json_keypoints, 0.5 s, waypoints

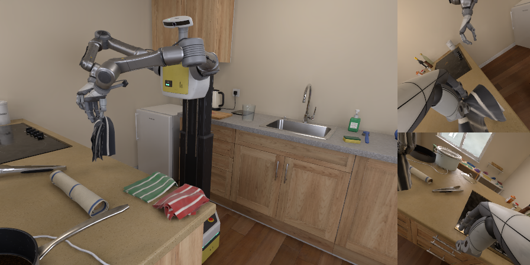R 522 -315 1124, -5 10 -99, 100 0 -5, 22, tips 15 32 135, 25 69 135, 6 70 135, -11 70 131. L 678 55 1143, 0 0 -100, -8 100 0, 0, tips 17 -41 133, 25 -57 135, 6 -58 135, -11 -52 132. Base. Camera 1222 1023 1400, -77 -58 -28, -61 79 4
{"right": {"points": [528.6, -327.4, 1243.1, 501.3, -315.0, 1125.0, 542.9, -315.1, 1122.7], "thumb": [15.4, 31.7, 134.5], "index": [25.0, 69.5, 135.4], "middle": [6.4, 69.7, 135.5], "ring": [-11.5, 69.6, 131.4]}, "left": {"points": [678.4, 55.7, 1263.4, 677.6, 65.1, 1143.4, 679.2, 45.1, 1143.5], "thumb": [17.1, -41.2, 133.1], "index": [24.7, -57.4, 134.9], "middle": [6.1, -57.6, 135.2], "ring": [-11.2, -52.4, 131.8]}, "base": [0.0, 0.0, 0.000]}

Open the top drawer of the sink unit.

{"right": {"points": [528.6, -327.2, 1243.1, 501.3, -314.8, 1125.1, 542.9, -315.0, 1122.8], "thumb": [15.3, 31.0, 134.3], "index": [25.0, 70.3, 135.6], "middle": [6.7, 69.6, 135.4]}, "left": {"points": [628.1, 129.9, 1342.1, 621.8, 137.5, 1222.1, 634.4, 121.9, 1222.1], "thumb": [18.1, -52.6, 129.3], "index": [23.2, -50.1, 131.9], "middle": [6.3, -53.6, 133.1], "ring": [-11.2, -52.5, 131.7]}, "base": [-0.1, -0.1, 0.000]}
